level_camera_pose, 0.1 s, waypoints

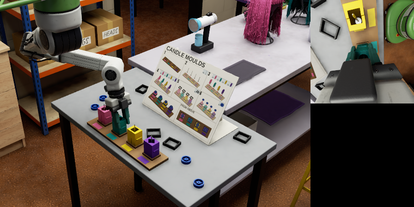R -132 1014 1423, 14 98 -16, -74 0 -67, 38. Base. Camera 1944, 0 54 84, 100 0 0
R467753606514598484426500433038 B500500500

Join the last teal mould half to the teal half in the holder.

R467754606514598484426500433052
